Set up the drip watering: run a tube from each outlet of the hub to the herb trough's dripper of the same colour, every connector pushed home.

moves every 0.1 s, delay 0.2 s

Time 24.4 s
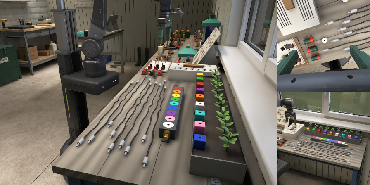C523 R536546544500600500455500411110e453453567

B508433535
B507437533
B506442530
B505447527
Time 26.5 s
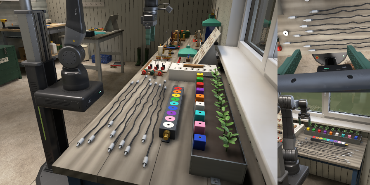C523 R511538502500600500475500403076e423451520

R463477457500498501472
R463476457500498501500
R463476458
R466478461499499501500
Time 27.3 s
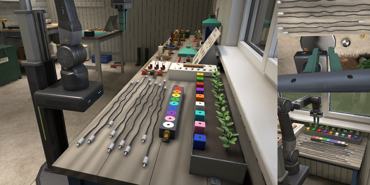C523 R481520468498600501478501402020e408450522

hold
hold
R500500501500500501500
R500500500
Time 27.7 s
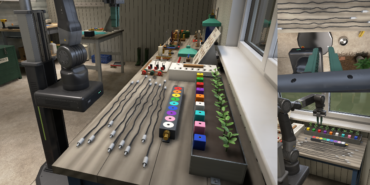C523 R477517464497600501479500402020e408450523

hold
R501501499
R505507493500497501500
R510514485500494503500
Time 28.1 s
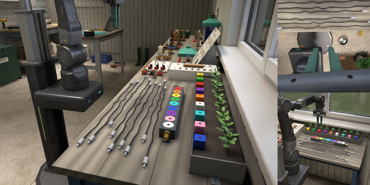C523 R477517463497600501479500402020e409450522

R516521478500490505500
R519526473500486507500
R522530470500481509500
R523532469500477511500
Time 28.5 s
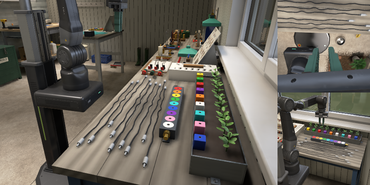C523 R482524456491600501490500401020e421451515

R521532471498475512500
R519531473497475512500
R517529475495475511500
R515528477494475511500
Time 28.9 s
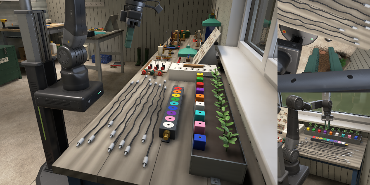C523 R491538443475597494523500403020e441455503

R514528478493475510500
R513529478493475510500
R512530477492475509500
R512531477491475508500
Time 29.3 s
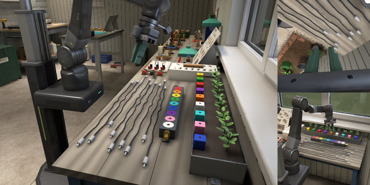C523 R498550433465591476557500418020e454461498

R511533476490475507500
R510535474489475506500
R509537472489476505500
R509539472490478504500
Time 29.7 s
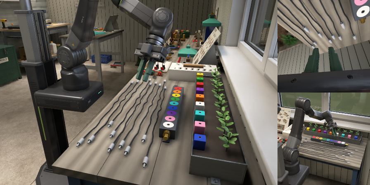C523 R503564422467582452583500444020e462466495

R507539476492482502500
R504536481494486501500
R501530486496492500500
R500524491498496499500
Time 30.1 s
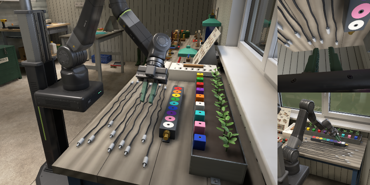C523 R506581411479573435595501470020e470473486

R499513496
hold
R499499501
hold
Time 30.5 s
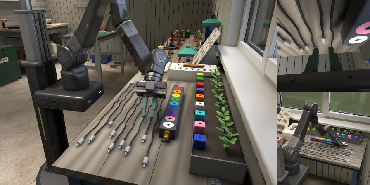C523 R507589407483571432597500476020e472477482

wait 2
R499498501
R498498501
hold
R499499501
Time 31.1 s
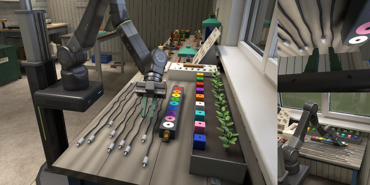C523 R507589407483571432597500476020e472477482

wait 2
R498503495
R496507488
R494512483
R494514481499500501500
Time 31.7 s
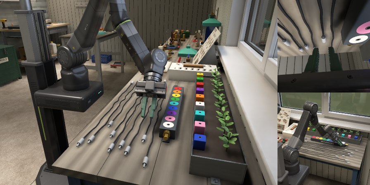C523 R506590406483571432597500476020e472478480

R495516483
R496516485
R496515489
R497512493
